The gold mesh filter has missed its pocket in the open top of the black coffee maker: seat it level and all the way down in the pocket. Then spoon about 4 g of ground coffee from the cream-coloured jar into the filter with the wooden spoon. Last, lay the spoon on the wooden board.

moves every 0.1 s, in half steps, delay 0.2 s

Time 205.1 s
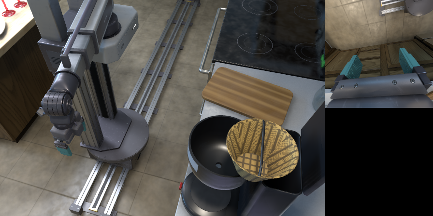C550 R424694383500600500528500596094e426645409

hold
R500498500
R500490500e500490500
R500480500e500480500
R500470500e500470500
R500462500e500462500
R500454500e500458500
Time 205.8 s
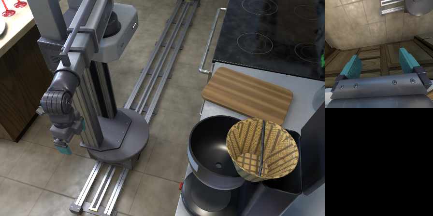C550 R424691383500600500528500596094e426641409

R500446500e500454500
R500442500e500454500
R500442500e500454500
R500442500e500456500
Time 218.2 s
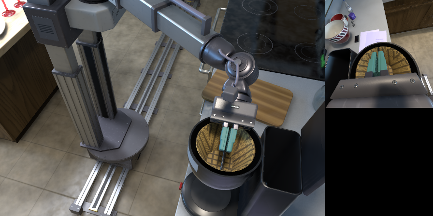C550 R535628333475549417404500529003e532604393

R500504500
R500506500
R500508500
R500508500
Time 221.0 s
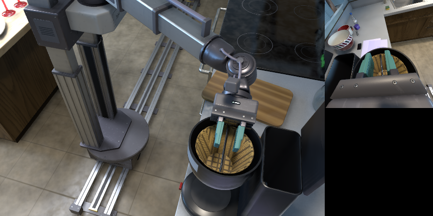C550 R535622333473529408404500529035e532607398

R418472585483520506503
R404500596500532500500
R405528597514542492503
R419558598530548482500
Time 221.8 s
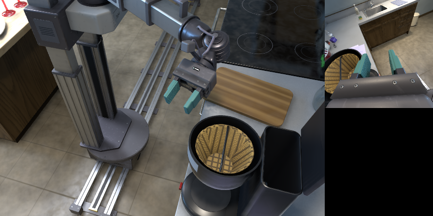C550 R506627367440540431425501566047e519607420

R524584598540544446500
R544576592537544443500
R559564585533544442503
R573552574527544439500
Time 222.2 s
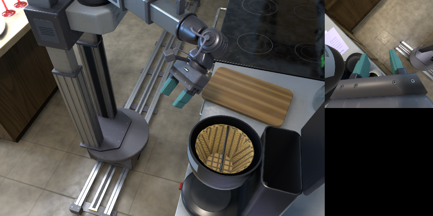C550 R509647390449581471453502588050e518607423

R582540562521546439500
R585526548516552442500
R579516534509558449504
R557506520503566463500
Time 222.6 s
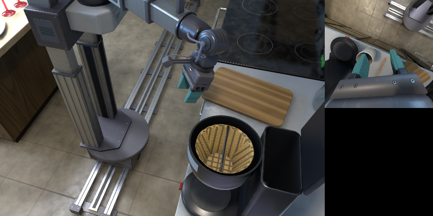C550 R526655403482598496486501599053e518607424

R534502511499572479500
R516500507499574490500
R506500506500576497500
R504500504501576499500
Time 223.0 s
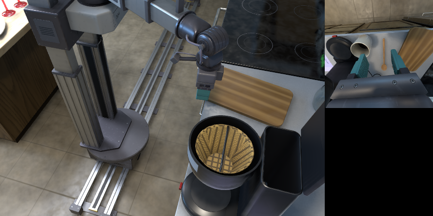C550 R534656406499600500531501595057e518607425

R503500503500576500503
R501500504500576500500
R501500504500576500500
R501500504500576500500
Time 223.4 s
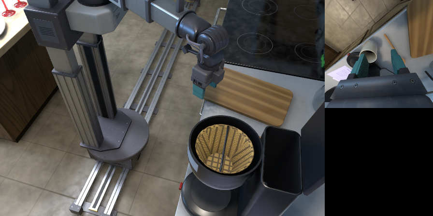C550 R534656407500600500581500558057e518607426

R503500506500576500500
R503500511503576500500
R504500518508574500500
R514498540523570497500
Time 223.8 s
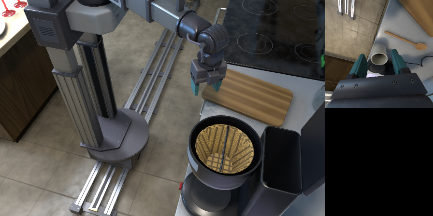C550 R535656408500600500599500512060e518607427

R527492558535564490500
R544484567542558483500
R558476567548552477500
R571466559550550470500
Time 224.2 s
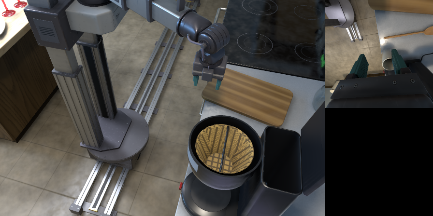C550 R539655417508598518593499462060e519607427

R581454550548550463500
R586444535545550458500
R589434518542550455500
R588430494535550453500
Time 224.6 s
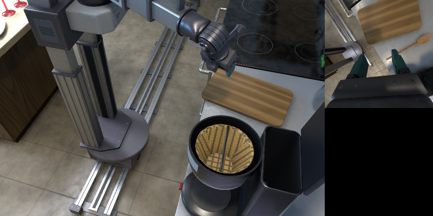C550 R555647429540582541572499431060e518607428

R583426473530554451500
R574426452520558452500
R561432431514564455500
R538454411507570470500
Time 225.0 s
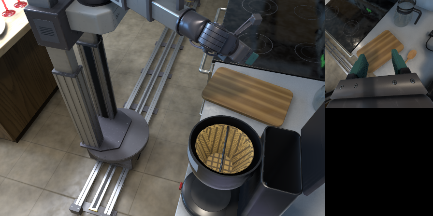C550 R573633427577553534541500409060e518607429

R516476400501572484500
R497490409499564493500
R489498429499550499500
R489502455499532501500
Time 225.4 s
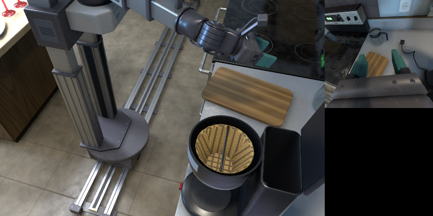C550 R579625406592537489488501401060e517607430

R492502472497520500500
R496500487497512500500
hold
hold
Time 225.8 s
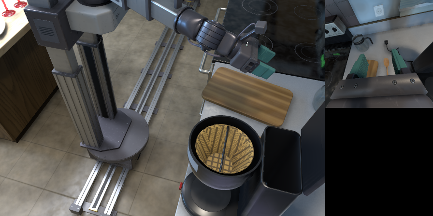C550 R577626399589537473471500404060e517608431

hold
R499502499
R500508500e499506499
R500518500e500516500
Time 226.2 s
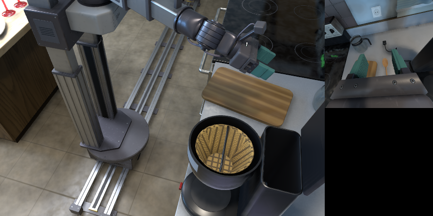C550 R577626400589537473471500404060e517608431

R500528500e500528500
R500538500e500536500
R500546500e501542499
R500554500e501546499
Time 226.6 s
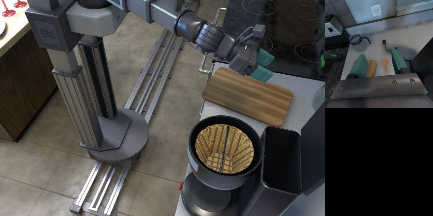C550 R577631399589537473471500404060e517613431

R500558500e503546497
R500556500e501544499
R500554500e501544499
R500550500e501544499
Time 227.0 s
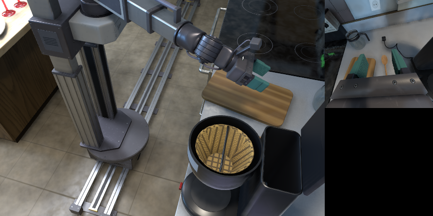C550 R577641399588539473471500404060e517623431

R500554500e501544499
R500554500e501546499
R500552500e501544499
R500552500e500544500
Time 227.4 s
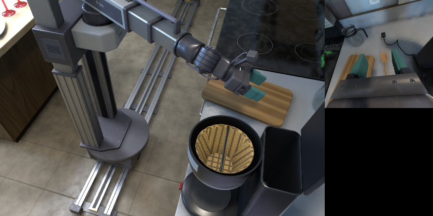C550 R577652399588539473471500404060e517633431

R500552500e500544500
R500552500e500546500
R500550500e500544500
R500552500e501544499
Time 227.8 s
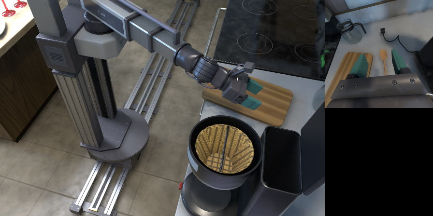C550 R577662399588539473471500404060e517643431

R500552500e500544500
R500550500e500544500
R500552500e501544499
R500552500e500544500
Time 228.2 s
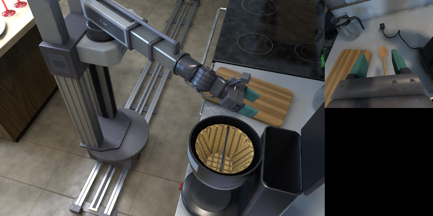C550 R577671399588539473471500404060e517653431

R500552500e500544500
R500552500e500546500
R500548500e500544500
R500540500e497544500
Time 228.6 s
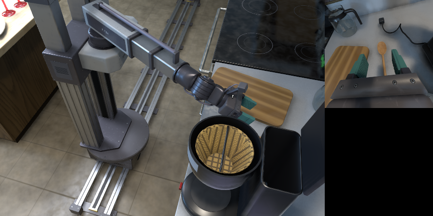C550 R577682399588539473471500404060e517663431

R500530500e497536500
R500518500e500520500
hold
hold
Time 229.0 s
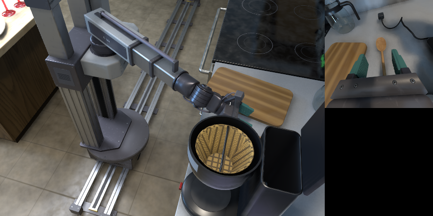C550 R577688399589537473471500404060e517671431

hold
R508512497503500508491
R518526493504500516480
R525536489506500523500
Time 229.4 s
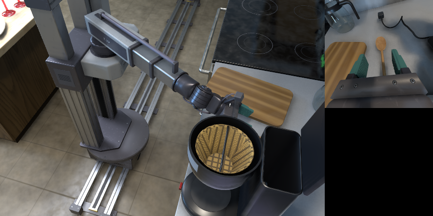C550 R578690399588539473471500404060e518671431

R524542487508500525476
R520542489510500527500
R511538494508500525500
R504532499506500523500
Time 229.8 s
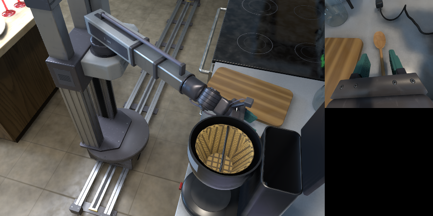C550 R583698397580555476471500404036e526671426

R500528500506500523500
R499524501504500518500
R497518500504500513500
R497512500503500508500
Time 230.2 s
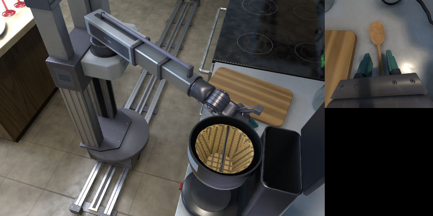C550 R583703397571567478471500404036e531670425

hold
hold
hold
hold
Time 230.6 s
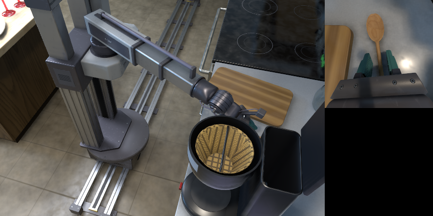C550 R583705397568571479471500404036e532671424

R500502500
R500504500
R500506500
R500508500
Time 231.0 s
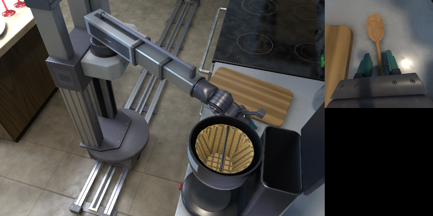C550 R583705397568571479471500404036e532671424

R500508500
R500508500
R500500500e500498500
hold
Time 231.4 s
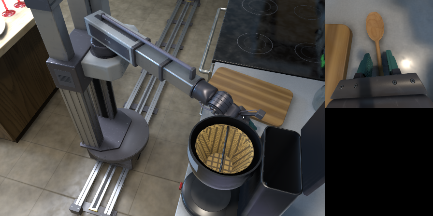C550 R583706397568570479471500404036e532672424

hold
hold
hold
R500500500500500500464
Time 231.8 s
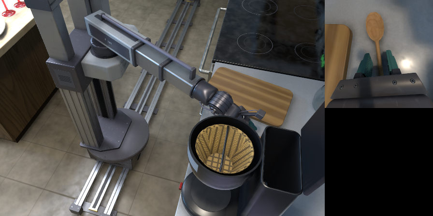C550 R583706397568571479471500404036e532672424

hold
hold
hold
hold
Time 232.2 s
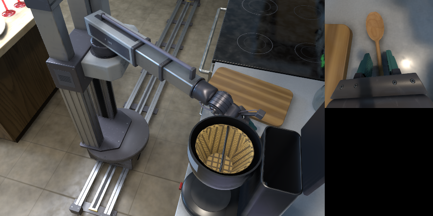C550 R583706397568571479471500404036e532672425

hold
hold
hold
hold
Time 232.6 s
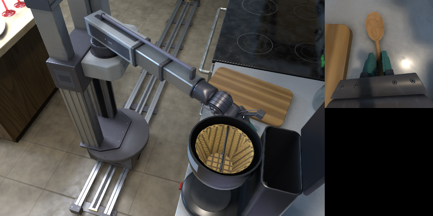C550 R583706397568571479471500404011e532672425

hold
hold
hold
hold
